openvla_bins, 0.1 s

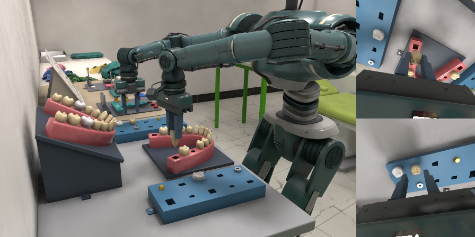R -183 -34 1241, 2 95 33, 93 -14 35, 38. L -10 41 908, 2 94 33, -59 -26 76, 25. Base. Camera 469, -2 -94 -33

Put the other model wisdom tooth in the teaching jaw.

128 131 129 128 128 128 87 128 132 129 128 128 128 46 128 128 128
